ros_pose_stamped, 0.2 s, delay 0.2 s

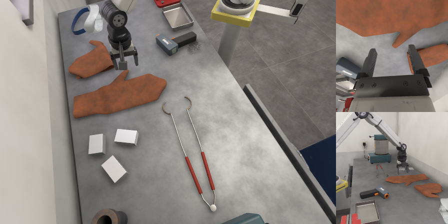R 533 -274 249, 6 -7 -100, 68 -73 9, 62. Camera 866 87 753, -38 -25 -89, -43 90 -7
pose: {position: {x: 0.5329, y: -0.2741, z: 0.2494}, orientation: {x: 0.929, y: 0.367, z: 0.017, w: 0.044}}
gripper: {position: 0.0623}

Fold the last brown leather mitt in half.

pose: {position: {x: 0.5168, y: -0.1813, z: 0.2369}, orientation: {x: 0.936, y: 0.351, z: 0.007, w: 0.019}}
